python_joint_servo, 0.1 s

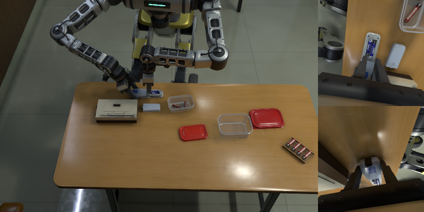R joints 60 46 -81 113 82 -62 -37, 360 -68 537, -7 47 -88, -99 -15 0, 48. L joints 75 16 -88 106 75 -91 8, 355 -1 575, 0 0 -100, 99 15 0, 21. Torso joints 104. Base. Camera 1411 231 1755, -63 -11 -77, -16 99 -1
right.servo_j([1.048, 0.796, -1.422, 1.971, 1.433, -1.090, -0.641])
right.gripper.move(0.048)
left.servo_j([1.303, 0.285, -1.538, 1.843, 1.316, -1.596, 0.131])
left.gripper.move(0.021)
torso.move(0.104)
base.move(0.000, 0.000, 0.000)

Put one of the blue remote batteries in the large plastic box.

right.servo_j([1.048, 0.795, -1.423, 1.972, 1.428, -1.089, -0.639])
right.gripper.move(0.038)
left.servo_j([1.302, 0.285, -1.539, 1.842, 1.314, -1.595, 0.134])
